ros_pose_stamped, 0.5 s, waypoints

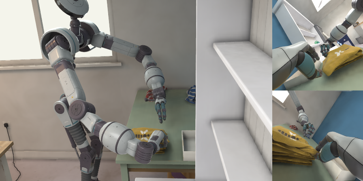R 704 -428 845, 17 63 -76, 21 73 65, 0, tips 23 52 153, 31 70 156, 4 59 154. L 660 -182 880, 21 -66 -72, -24 68 -69, 41, tips 22 -27 153, 30 -88 155, 6 -89 154. Base. Camera 971 -1756 1685, -27 90 -35, 96 26 -7
right_pose: {position: {x: 0.7044, y: -0.4283, z: 0.8451}, orientation: {x: 0.127, y: 0.930, z: 0.342, w: 0.044}}
right_gripper: {position: 0.0000}
right_thumb: {thumb_x: 0.0230, thumb_y: 0.0524, thumb_z: 0.1533}
right_index: {index_x: 0.0313, index_y: 0.0700, index_z: 0.1558}
right_middle: {middle_x: 0.0042, middle_y: 0.0592, middle_z: 0.1541}
left_pose: {position: {x: 0.6601, y: -0.1816, z: 0.8803}, orientation: {x: -0.152, y: 0.916, z: -0.368, w: 0.053}}
left_gripper: {position: 0.0408}
left_thumb: {thumb_x: 0.0215, thumb_y: -0.0274, thumb_z: 0.1529}
left_index: {index_x: 0.0302, index_y: -0.0885, index_z: 0.1546}
left_middle: {middle_x: 0.0061, middle_y: -0.0887, middle_z: 0.1541}
base: {forward: 0.0000, left: 0.0000, turn_left: 0.000}

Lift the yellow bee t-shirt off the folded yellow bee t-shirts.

right_pose: {position: {x: 0.6768, y: -0.4350, z: 0.9152}, orientation: {x: 0.158, y: 0.939, z: 0.301, w: 0.051}}
right_thumb: {thumb_x: 0.0251, thumb_y: 0.0824, thumb_z: 0.1398}
right_index: {index_x: 0.0289, index_y: 0.0468, index_z: 0.1459}
right_middle: {middle_x: 0.0064, middle_y: 0.0508, middle_z: 0.1494}
left_pose: {position: {x: 0.6595, y: -0.1818, z: 0.8810}, orientation: {x: -0.152, y: 0.916, z: -0.367, w: 0.054}}
left_gripper: {position: 0.0410}
left_thumb: {thumb_x: 0.0216, thumb_y: -0.0272, thumb_z: 0.1529}
left_index: {index_x: 0.0302, index_y: -0.0884, index_z: 0.1546}
left_middle: {middle_x: 0.0061, middle_y: -0.0888, middle_z: 0.1541}
